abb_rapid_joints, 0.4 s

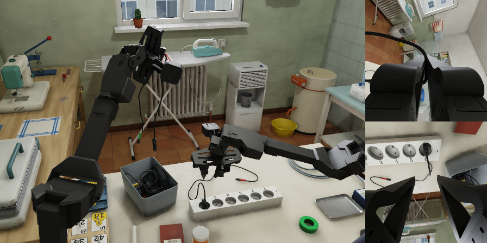R joints 61 43 36 -16 88 64, 393 16 173, 35 5 -94, 6 100 7, 37. L joints 34 13 43 13 41 -119, 521 123 550, 73 -67 -11, -13 -30 95, 0. Camera -299 346 789, 83 -28 -48, -32 -95 1
T_ROB_R: MoveAbsJ [61.2,43.2,35.7,-16.3,88.4,63.9], vmax, fine, tool0;
T_ROB_R: g_MoveTo 36.8;
T_ROB_L: MoveAbsJ [33.8,13.4,42.8,13.4,41.3,-118.9], vmax, fine, tool0;
T_ROB_L: g_MoveTo 0.0;

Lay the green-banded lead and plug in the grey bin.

T_ROB_R: MoveAbsJ [62.5,51.5,28.5,-18.4,92.4,65.6], vmax, fine, tool0;
T_ROB_R: g_MoveTo 33.8;
T_ROB_L: MoveAbsJ [31.2,11.1,44.6,3.3,42.5,-151.3], vmax, fine, tool0;
